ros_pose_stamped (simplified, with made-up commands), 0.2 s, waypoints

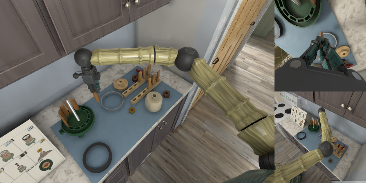R 908 -77 222, -1 -2 -100, 60 -80 1, 9. Base. Camera 336 187 923, 42 -46 -78, -74 -68 0
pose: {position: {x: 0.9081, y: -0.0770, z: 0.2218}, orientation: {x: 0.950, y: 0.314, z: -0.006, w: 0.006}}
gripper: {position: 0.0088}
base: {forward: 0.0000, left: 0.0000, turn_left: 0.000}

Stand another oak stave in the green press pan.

pose: {position: {x: 0.9173, y: -0.0279, z: 0.2218}, orientation: {x: 0.968, y: 0.251, z: -0.003, w: 0.008}}
gripper: {position: 0.0000}
base: {forward: 0.0002, left: 0.0000, turn_left: 0.000}
